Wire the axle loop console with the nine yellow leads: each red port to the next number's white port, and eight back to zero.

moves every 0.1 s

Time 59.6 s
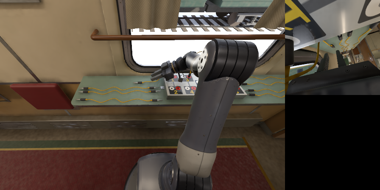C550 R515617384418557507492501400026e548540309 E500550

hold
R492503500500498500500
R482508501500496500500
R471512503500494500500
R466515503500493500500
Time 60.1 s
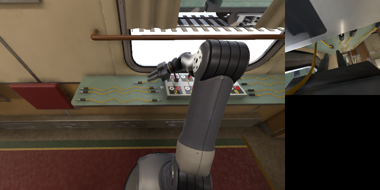C550 R507620385418557503497501400026e546542312 E500550

R469518502500494500500
R478518501500496500500
R488513500
R496509499
R500504499
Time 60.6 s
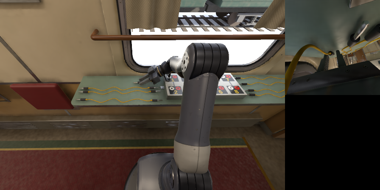C550 R497628386418557497504500400026e542546318 E500550

hold
hold
hold
R500500500501500500474
hold
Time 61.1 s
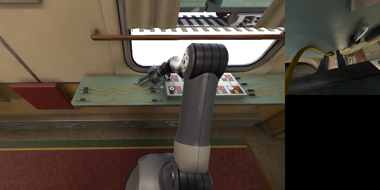C550 R497628386418557497504501400027e542546319 E500550

hold
hold
hold
R501498500501499499500
R500493500504498498500
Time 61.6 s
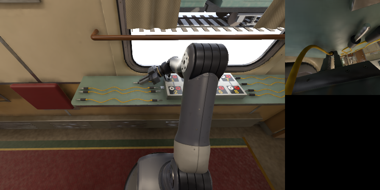C550 R497628386418558497504501400013e542546318 E500550

R501486500508497496500
R502481499512495494500
R505481498515493493500
R508485496516493492500
R511489495516494491500
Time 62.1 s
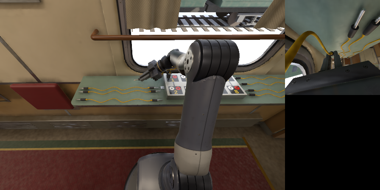C550 R499620386425566503515522404012e540540310 E500550

R512490495515494491500
R513491494515494491500
R514491494515494491500
R514491493515494491500
R513491493515494490500
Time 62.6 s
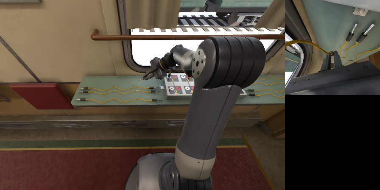C550 R506616383436575516531545416012e540533298 E500550

R513491492515495490500
R513491492514495490500
R514491492514495489500
R514490491514495489500
R514490490513495489500
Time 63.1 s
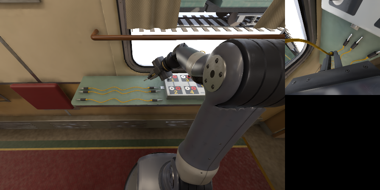C550 R512612379448580530547556432012e540528283 E500550

R514491491513495488500
R515491491513494487500
R515490490512494487500
R516490489511495487500
R516490489511495486500
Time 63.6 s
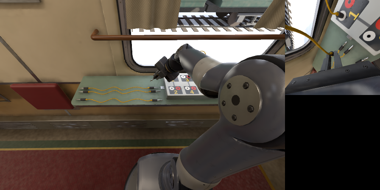C550 R520606374462581545567557452012e539526269 E500550

R516490489510494485500
R516491489508494485500
R519492489507494485500
R524493488507493484500
R531496489506492484500
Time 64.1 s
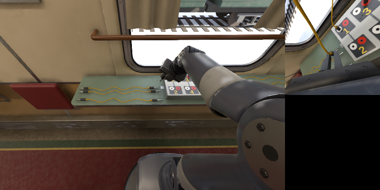C550 R531601368481581556587540472013e539526255 E500550

R539500488504491484500
R544503489502491484500
R545505489501491484500
R546506493501490485500
R544507500501489486500
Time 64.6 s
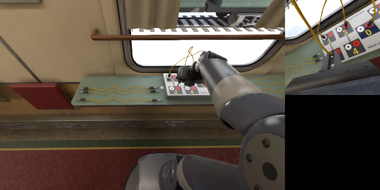C550 R553603362494581558599514490013e537526252 E500550

R537507507500491488500
R526506510499493491500
R515504508500496494500
R506502504
hold
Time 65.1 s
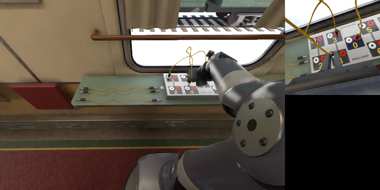C550 R566605366500582557600499502013e538525259 E500550

R500499500
hold
R500502500
R500505500
R501509500
R501511499
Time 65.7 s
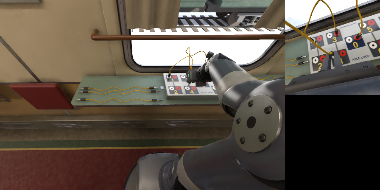C550 R566607366500582557600499502013e539525260 E500550

R500510499
R500507500
R500504500
R500502500
hold
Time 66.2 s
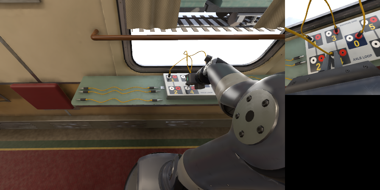C550 R566611366500582557600499501012e539525261 E500550

hold
hold
R500504500
R500510500
R501517500
R500522500
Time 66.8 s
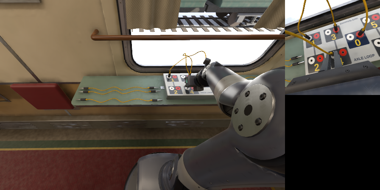C550 R566614366500581559600500501013e540525263 E500550

R500521499
R500523499
R500516499
R500513499
R500505499
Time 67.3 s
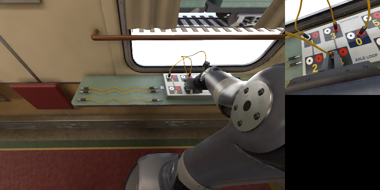C550 R566617366500580560600499501013e540525264 E500550

R500497499
R500495500
hold
hold
R500495500501500500510
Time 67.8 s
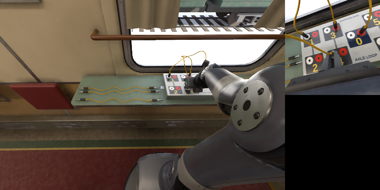C550 R566617366499582557600500502013e540525264 E500550

R500495500501500500508
hold
hold
R500500498
R501497495499499499500
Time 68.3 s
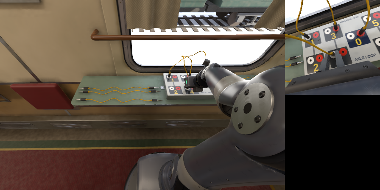C550 R566616365500582557600499502020e540525263 E500550

R501492491498498498500
R500482486495496496500
R499474481493493494506
R497474482491491491500
R493479486489490489500
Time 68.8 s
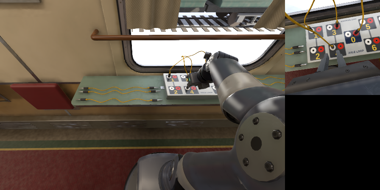C550 R565605357504588547598489514026e537526255 E500550

R486487492489489489500
R481494498489489489500
R478497501489488489500
R477498501489488489500
R477499501489489489500
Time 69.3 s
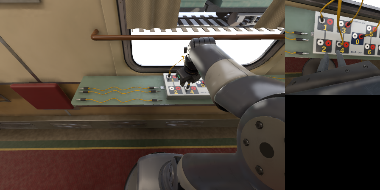C550 R554602356515594530589474538026e539526256 E500550

R477499502489489489500
R476499502489489489500
R476498501488489489500
R477498501489489489500
R477499501489488489500
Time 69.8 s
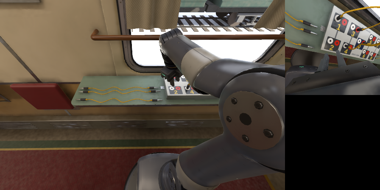C550 R541601357531594515572467561026e538526266 E500550

R477499501489488489500
R477498502489489489500
R477500503489489489500
R477503505489489489500
R477507509489489489500
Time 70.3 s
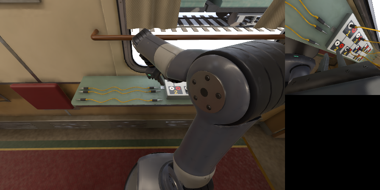C550 R528601359549587504549469581026e532528280 E500550

R476511512489489489500
R476512513489489489500
R477512513489489489500
R476513513489489489500
R477513513489489489500
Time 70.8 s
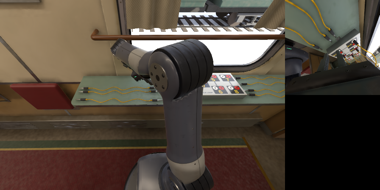C550 R516607366564577499528478593026e518535297 E500550

R477512513489489489500
R477513513489489489500
R478516513489489489500
R480517512490489490500
R485514509492491492500
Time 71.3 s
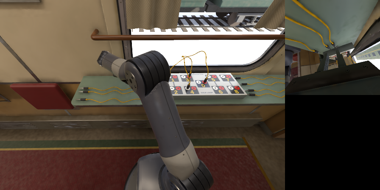C550 R503616373580560499504496600026e504548309 E500550

R490510505495494494500
R496505502498497497500
R500501500
hold
hold
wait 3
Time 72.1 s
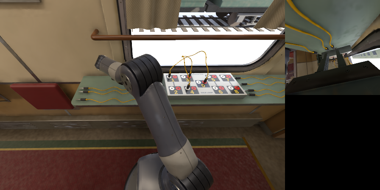C550 R501618375582557501500500600026e500552312 E500550

hold
hold
R509502499
R518506500
R527509500499501501500
R532512499
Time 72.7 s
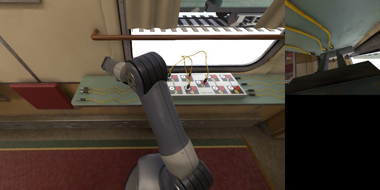C550 R509621375582557499500501600026e503550312 E500550

R527515499
R519516499
R510512499
R504507499
R501503500
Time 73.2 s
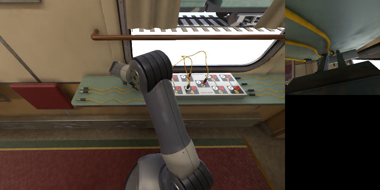C550 R516628374582557499500501600026e506550313 E500550

R501501500
hold
hold
R501500500500500500474
hold
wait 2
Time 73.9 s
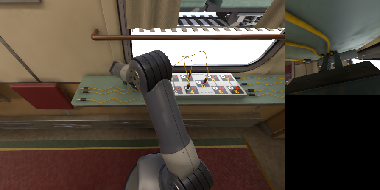C550 R516628375582557499500500600013e506550314 E500550

hold
hold
R501498499501501501500
R501495499504502501500
R501489500508504502500
R501483501512507504500
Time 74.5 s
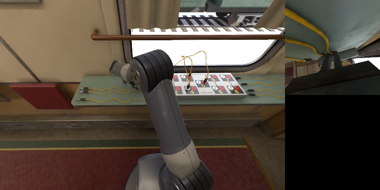C550 R516626375581558500504494600013e507548312 E500550

R502481503514509505500
R503483504515509505500
R504485504516509505500
R505486504516509505500
R505487505516509505500
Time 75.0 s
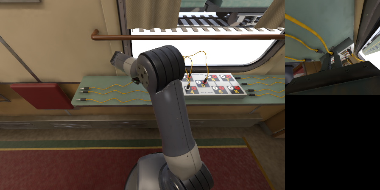C550 R517618377576565504520471593013e512543308 E500550

R505486505516509505500
R506487504516508506500
R507488504516508506500
R509490504516509506500
R511492503515509507500
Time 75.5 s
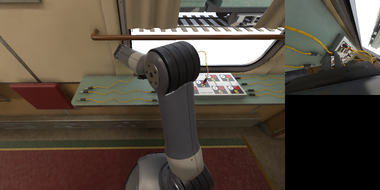C550 R521611380570570513540446574013e517539302 E500550

R513494503515508507500
R514495503515508507500
R514495503515508508500
R514495502515509508500
R515495502515509508500
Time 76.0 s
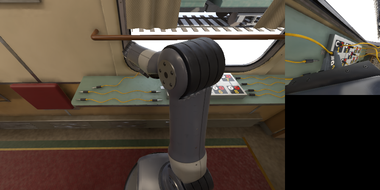C550 R527609381563574523557436552013e523534296 E500550

R515495502515509508500
R516495502514509509500
R516496501514509509500
R517496499514509509500
R518496498513509509500
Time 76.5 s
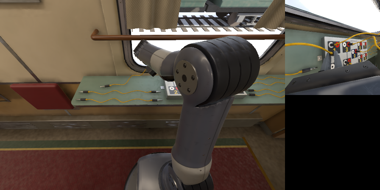C550 R536607382555576534575437520013e530530288 E500550

R518497498513509510500
R518497498512510510500
R519497498512510510500
R520498499512511510500
R520498498511511510500
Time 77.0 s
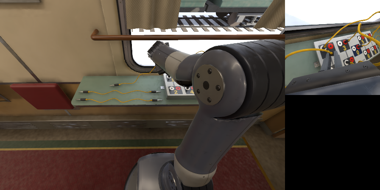C550 R546605382548577542587451491013e535528281 E500550

R521498498510511511500
R522498498509512511500
R522498498509513511500
R521499500508513511500
R520500502507514510500
